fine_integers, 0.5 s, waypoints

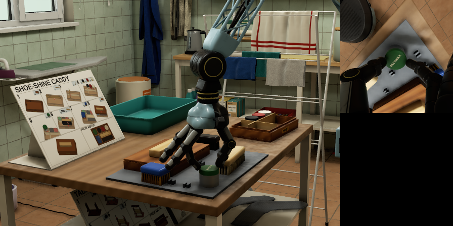R 501 333 937, 0 0 -100, 68 73 0, 43, tips 0 -34 176, 30 122 160, 0 32 178, -30 125 157. Base. Camera -200 1604 1408, 53 -82 -22, -84 -54 -2
50134,33276,93723,11511,29186,9,4304,0,-3432,17562,3034,12189,15952,0,3203,17772,-3034,12481,15669,0,0,0

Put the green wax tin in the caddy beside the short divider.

50150,33301,93697,11522,29296,-136,1516,0,-2264,17377,3034,11910,16122,0,1628,17501,-3034,11781,16269,-85,-1,-2
